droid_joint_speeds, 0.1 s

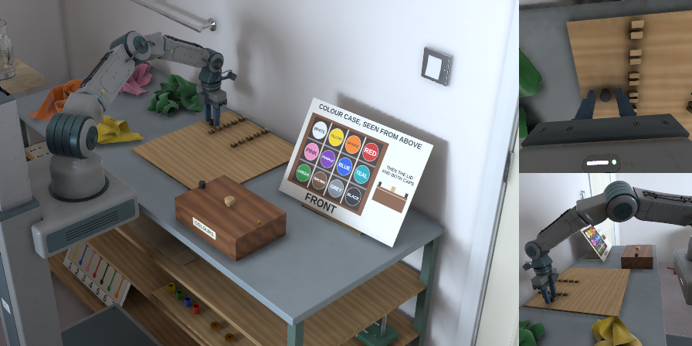R joints -35 71 -35 56 38 63 1, 699 226 807, 0 0 -100, 2 -100 0, 36. Torso joints 522. Base. Camera -776 -1735 2108, 56 64 -53, 76 -65 0

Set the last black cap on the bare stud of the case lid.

[0.00, 0.00, 0.00, 0.00, 0.00, 0.00, 0.00, 0.67, 0.000, 0.000, 0.000, 0.00]
